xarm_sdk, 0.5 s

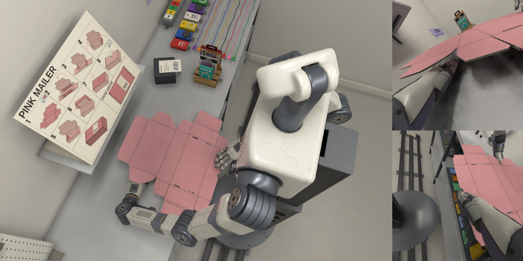R 123 -120 741, -10 -10 -99, 65 75 -14, 29, tips 55 104 74, 27 144 97, 4 153 102, -18 145 97, -39 121 88. L 504 136 725, 7 -36 -93, -19 91 -37, 30, tips 55 -104 74, 27 -144 97, 4 -153 102, -18 -145 98, -40 -120 88. Base. Camera 164 412 2122, 13 -40 -91, -94 -33 1
right.set_servo_cartesian([122.8, -120.3, 741.3, -172.0, -0.3, 139.2])
right.set_gripper_position(260)
right.move_thumb(55.1, 103.9, 74.3)
right.move_index(26.8, 143.8, 96.8)
right.move_middle(4.0, 152.9, 101.6)
right.move_ring(-17.9, 144.9, 97.2)
right.move_little(-39.2, 120.6, 88.3)
left.set_servo_cartesian([504.5, 135.5, 724.6, -158.2, -0.1, -168.5])
left.set_gripper_position(263)
left.move_thumb(55.4, -103.7, 74.4)
left.move_index(26.9, -143.6, 96.9)
left.move_middle(4.4, -153.1, 101.9)
left.move_ring(-17.9, -144.5, 97.8)
left.move_little(-39.6, -120.5, 88.4)
base.move(0.0, 0.0, 0.0)

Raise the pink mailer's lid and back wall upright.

right.set_servo_cartesian([184.0, -106.5, 785.8, -179.3, 0.0, 135.6])
right.set_gripper_position(261)
right.move_middle(3.7, 153.0, 102.6)
right.move_ring(-18.0, 145.0, 97.2)
right.move_little(-40.3, 123.0, 84.8)
left.set_servo_cartesian([505.1, 132.5, 724.4, -158.0, 0.1, -168.6])
left.set_gripper_position(259)
left.move_index(26.3, -143.0, 97.6)
left.move_middle(4.1, -152.6, 102.7)
left.move_ring(-17.9, -144.7, 97.7)
left.move_little(-40.2, -122.9, 85.1)
